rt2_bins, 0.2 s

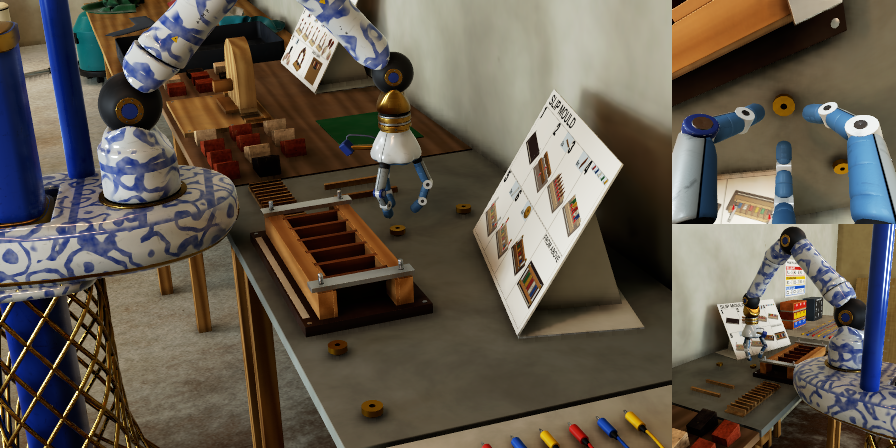R 522 -39 919, -1 -1 -100, 70 71 -1, 45, tips 0 -31 146, 26 15 146, -26 15 146. Base. Camera 174 -1885 1638, 12 92 -37, 99 -15 -7

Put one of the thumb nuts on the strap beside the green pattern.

0 126 128 111 130 126 128 172 128 128 128 128 128 128 128 128 128 128 128 128
